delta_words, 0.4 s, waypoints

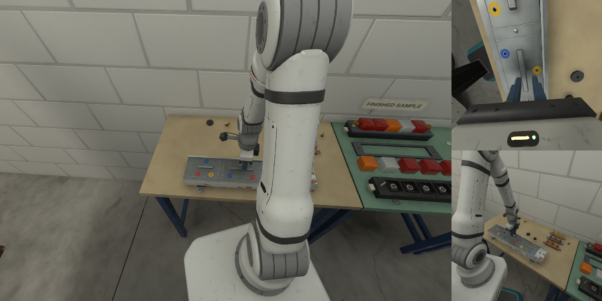R 78 648 446, 0 100 0, 11 0 99, 22. Base. Head -15 52. Camera 747, 0 78 62, 100 0 0

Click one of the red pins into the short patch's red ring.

R right 141 up 6 away 77 cw 26 open 3 B500500500 E500500
